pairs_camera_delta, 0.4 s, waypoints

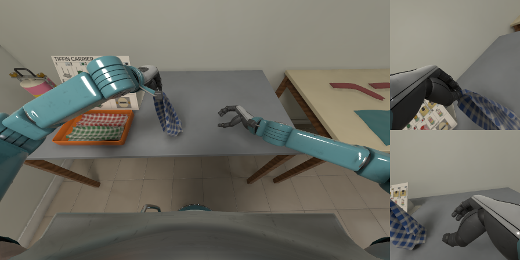R 115 -48 571, -78 19 59, 16 -85 50, 46, tips 15 16 124, 21 78 125, 4 78 125. L -142 -148 489, 3 30 95, -10 95 -29, 0, tips 17 -47 122, 22 -58 127, 5 -49 123. Base. Head 0 55. Camera 612, 0 -57 -82

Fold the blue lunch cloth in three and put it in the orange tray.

R: position x=-21 y=+4 z=+8 rotation rx=+0.0 ry=-6.7 rz=+5.6 grip=+1 thumb thumb_x=+0 thumb_y=+0 thumb_z=+0 index index_x=+0 index_y=+0 index_z=+0 middle middle_x=+0 middle_y=+0 middle_z=+0 | L: position x=+6 y=-27 z=-32 rotation rx=+1.4 ry=-1.3 rz=-1.9 thumb thumb_x=+2 thumb_y=-22 thumb_z=-12 index index_x=-3 index_y=+24 index_z=-11 middle middle_x=+0 middle_y=+4 middle_z=-2 | head pan=+0.0 tilt=-0.1
